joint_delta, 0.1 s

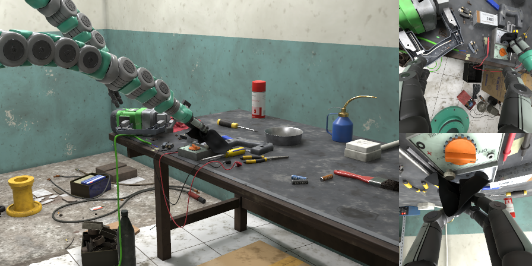R joints -53 28 24 7 -41 5 -44, 961 -7 95, 78 -7 -62, 12 99 4, 0, tips 0 -6 146, 12 6 148, -12 -2 146. L joints 7 16 4 20 32 10 64, 807 247 192, 46 -25 -85, 12 -93 34, 126, tips 0 76 145, 12 -74 147, -12 -74 147. Camera -92 -1377 530, 58 77 -25, 80 -61 -1

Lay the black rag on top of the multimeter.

R473511502493510503522500t500519489i500481491m500488493 L500500500500500500500499t500500500i500500500m500499500
